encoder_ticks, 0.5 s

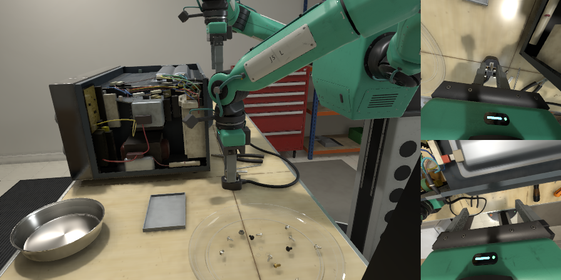R joints 112 3 -89 77 111 -97 75, 559 98 260, 0 0 -100, 0 -100 0, 110. L joints -53 131 34 106 108 -60 42, 562 351 33, 1 -1 -100, 3 -100 1, 24. Torso joints 611. Camera 645 926 336, -6 -94 -35, -100 8 -4
3318,2086,1035,2924,3306,947,2902,110,1447,3534,2438,3252,3277,1369,2521,24,611

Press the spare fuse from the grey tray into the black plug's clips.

3318,2086,1035,2924,3306,947,2902,110,1452,3532,2438,3255,3279,1365,2521,39,611
